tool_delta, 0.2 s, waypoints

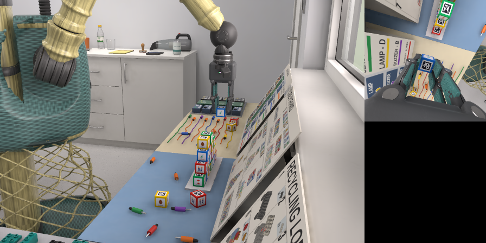R 133 308 1172, 1 100 0, -96 1 28, 29. Base. Camera 1168, 0 29 96, 100 0 0

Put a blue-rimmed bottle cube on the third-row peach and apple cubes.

R555504492500501499492 B500500500
